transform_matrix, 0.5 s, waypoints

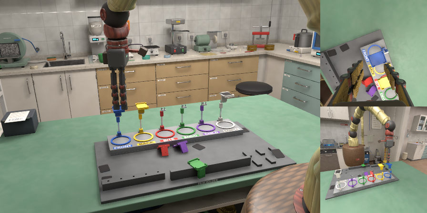R 731 113 196, 8 -2 -100, 86 -50 8, 56. Base. Camera -114 394 483, 84 -42 -34, -46 -89 -3
matrix: 0.499 0.863 0.077 0.731 0.866 -0.499 -0.024 0.113 0.018 0.078 -0.997 0.196; gripper: 0.056
base: 0.000 0.000 0.000

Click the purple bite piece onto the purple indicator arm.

matrix: 0.912 0.405 0.070 0.696 0.408 -0.912 -0.041 0.092 0.047 0.066 -0.997 0.191; gripper: 0.047
